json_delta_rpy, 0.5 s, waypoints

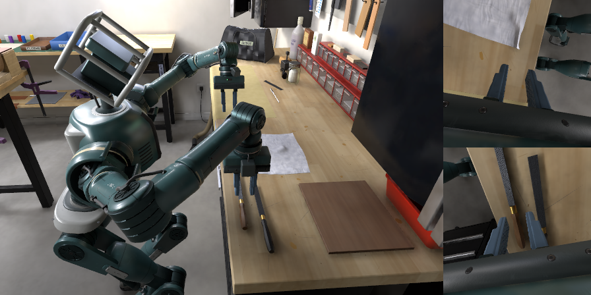R 416 -265 57, 0 0 -100, 100 -1 0, 28. L 413 164 84, 0 -34 -94, -100 1 0, 28. Base. Camera 318 -839 564, 5 84 -55, 100 -7 0

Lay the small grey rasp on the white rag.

{"right": {"position": {"x": -4.5, "y": -2.2, "z": -41.7}, "rotation": {"roll": 0.0, "pitch": 0.0, "yaw": -1.2}}, "left": {"position": {"x": 0.0, "y": -0.1, "z": 0.0}, "grip": 0.25}, "base": {"forward": -0.1, "left": -0.1, "turn_left": 0.0}}
